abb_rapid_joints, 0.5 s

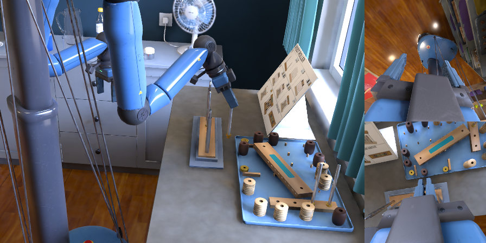R joints -5 -1 123 -22 -100 38, 481 -260 212, 38 -33 -87, -65 -76 1, 9. L joints 6 -29 132 0 -103 0, 256 233 106, 0 0 -100, 10 -100 0, 94. Torso joints 785. Base. Camera -476 -1188 832, 55 69 -47, 80 -60 4
T_ROB_R: MoveAbsJ [-5.3,-1.0,123.4,-21.7,-100.0,37.7], vmax, fine, tool0;
T_ROB_R: g_MoveTo 8.7;
T_ROB_L: MoveAbsJ [5.9,-28.6,131.9,0.2,-103.2,-0.2], vmax, fine, tool0;
T_ROB_L: g_MoveTo 94.0;
Set_torso [785.1];
Set_base [0.0,0.0,0.0];

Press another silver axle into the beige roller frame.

T_ROB_R: MoveAbsJ [-23.7,4.7,116.5,-27.7,-105.4,52.8], vmax, fine, tool0;
T_ROB_R: g_MoveTo 0.0;
